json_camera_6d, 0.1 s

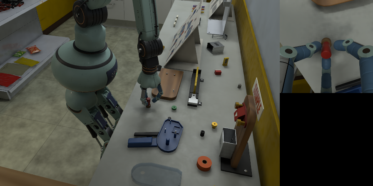R 38 29 1043, 0 79 62, 51 53 -67, 26, tips 0 -18 146, 20 12 146, -19 11 146. Base. Camera 704, 0 -79 -62
{"arm": {"position": [0.038, 0.029, 1.043], "rotation": [0.859, -0.315, 0.403, 0.512, 0.532, -0.675], "gripper": 0.026, "thumb": [0.000, -0.018, 0.146], "index": [0.020, 0.012, 0.146], "middle": [-0.019, 0.011, 0.146]}, "base": [0.000, 0.000, 0.000]}

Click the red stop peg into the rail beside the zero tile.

{"arm": {"position": [0.038, 0.029, 1.043], "rotation": [0.859, -0.316, 0.403, 0.512, 0.531, -0.675], "gripper": 0.018, "thumb": [0.000, -0.013, 0.146], "index": [0.017, 0.010, 0.146], "middle": [-0.015, 0.009, 0.146]}, "base": [0.000, 0.000, 0.000]}
